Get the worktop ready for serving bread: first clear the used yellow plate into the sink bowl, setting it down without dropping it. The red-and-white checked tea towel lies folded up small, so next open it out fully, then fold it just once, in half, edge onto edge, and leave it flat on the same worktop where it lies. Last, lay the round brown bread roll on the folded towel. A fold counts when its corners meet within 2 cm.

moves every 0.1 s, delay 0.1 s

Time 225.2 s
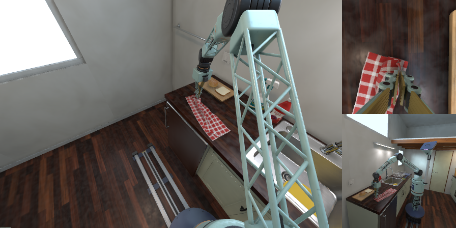C548 R561677466500600500592500539002e559521372 E519548

R509482500498504508500
R515475501497505511500
R518474502496505513500
R520475504495505514500
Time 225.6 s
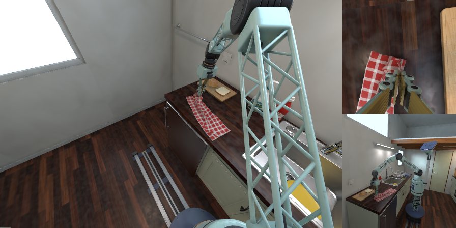C548 R566668466487599497593513533002e569520371 E519548

R521478505495505515500
R520481506495505513500
R518484505496504511500
R510490503498502507500
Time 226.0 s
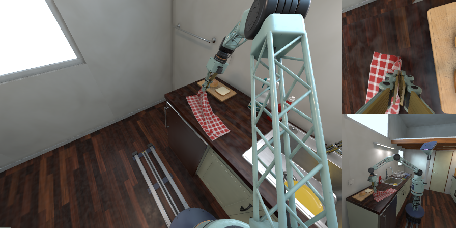C548 R573660468472596492592530526002e579524372 E519548

hold
hold
R500501500
hold
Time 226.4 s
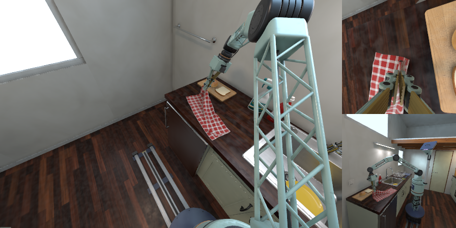C548 R575659468467594491591534525002e583526372 E519548

hold
hold
R501500500
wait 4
R494507499498500507500
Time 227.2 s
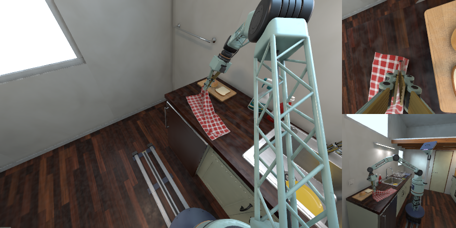C548 R576659469467594491591534525002e584526372 E519548

R489514498496500514500
R488520499495500517500
R491519499496500517500
R498519501498500512500
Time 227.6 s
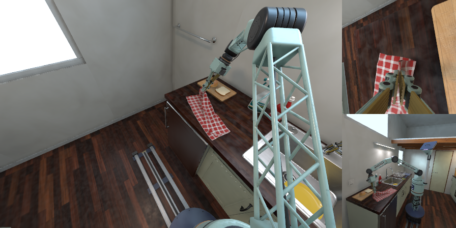C548 R572664468455588487585547523002e588536376 E519548

R507518502
R515512504501501499500
R519509505502501493500
R520507505504500487500
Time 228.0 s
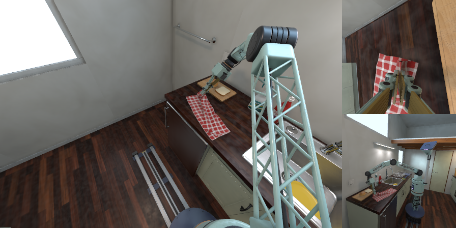C548 R575671469447584486581554522002e594547379 E519548

R517509505505500483500
R514508504505500480500
R512509503505500479500
R510508503505500480500
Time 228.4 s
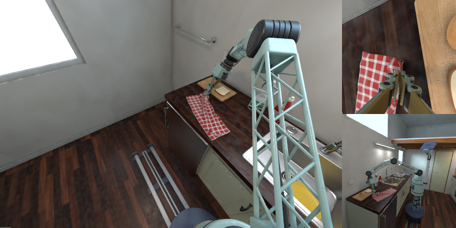C548 R582675471463592490589538524002e590541378 E519548

R508507503505500482500
R504503502503499487500
R501500501
hold
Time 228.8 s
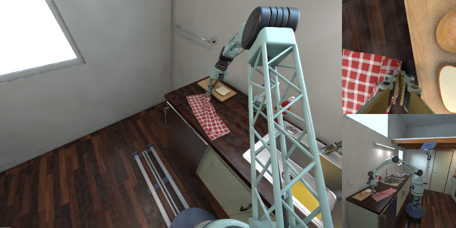C548 R585678472486599496595515526002e581532376 E519548

R500500500
hold
R500501500501500500510
R498503499501500496507
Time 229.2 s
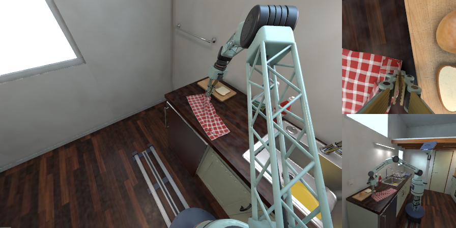C548 R585678472487599496595514526002e580532376 E519548

R495504499502500493522
R491503498
R492499498501501497519
R495491498500503497500
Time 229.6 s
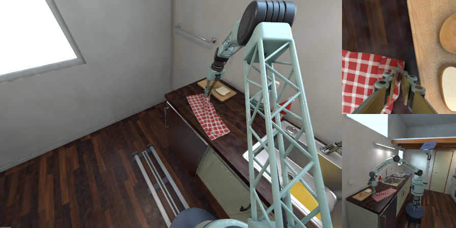C548 R583679471493600498596507526022e576530375 E519548

R496482499500506497503
R497478500501509496500
R497481500501512496500
R495486500500515497500
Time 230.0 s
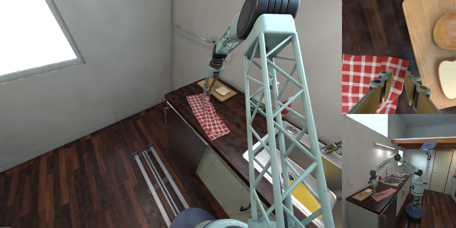C548 R581671471498600500599502513030e572522372 E519548

R495490502499517498504
R495495502499518499500
R495497502500518500500
R496497501500518500500
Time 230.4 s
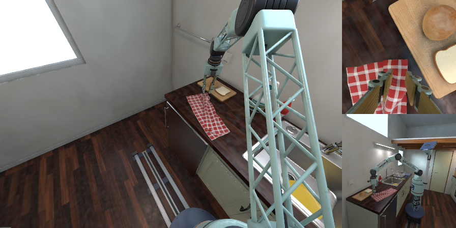C548 R579668472500600500599500487034e570521371 E519548

R495498502500517500504
R495499502500517500500
R495498501500518500500
R495498502500518500500
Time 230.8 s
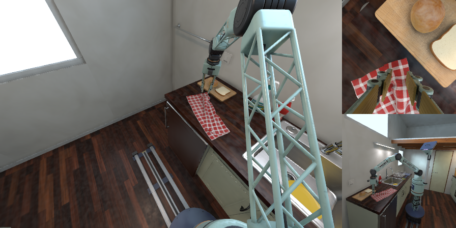C548 R577667472500600500593500464038e569521371 E519548

R495498502500516500500
R497499501500510500500
hold
hold
